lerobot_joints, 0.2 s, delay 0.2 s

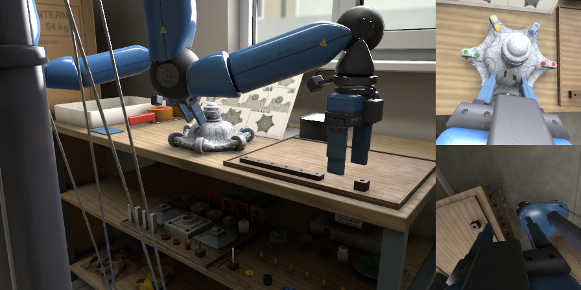R joints 76 -5 114 0 -109 36, 158 -526 99, 0 0 -100, -93 37 0, 71. L joints -40 -2 104 -8 -73 17, 449 -49 92, 47 -20 -86, -40 -92 0, 50. Torso joints 734. Base. Camera -498 -594 296, 87 43 -25, 44 -90 -1
{"right_j1.pos": 75.9, "right_j2.pos": -4.7, "right_j3.pos": 113.8, "right_j4.pos": 0.1, "right_j5.pos": -109.1, "right_j6.pos": 35.6, "right_grip.pos": 75, "left_j1.pos": -39.5, "left_j2.pos": -1.8, "left_j3.pos": 104.0, "left_j4.pos": -8.4, "left_j5.pos": -72.7, "left_j6.pos": 16.6, "left_grip.pos": 53, "t1.pos": 733.8, "forward.pos": 0.0, "left.pos": 0.0, "turn_left.pos": 0.0}

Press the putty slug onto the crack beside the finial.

{"right_j1.pos": 75.9, "right_j2.pos": -4.7, "right_j3.pos": 113.8, "right_j4.pos": 0.1, "right_j5.pos": -109.1, "right_j6.pos": 35.6, "right_grip.pos": 75, "left_j1.pos": -40.5, "left_j2.pos": -2.6, "left_j3.pos": 107.1, "left_j4.pos": -8.8, "left_j5.pos": -75.2, "left_j6.pos": 17.2, "left_grip.pos": 53, "t1.pos": 733.8, "forward.pos": 0.0, "left.pos": 0.0, "turn_left.pos": 0.0}
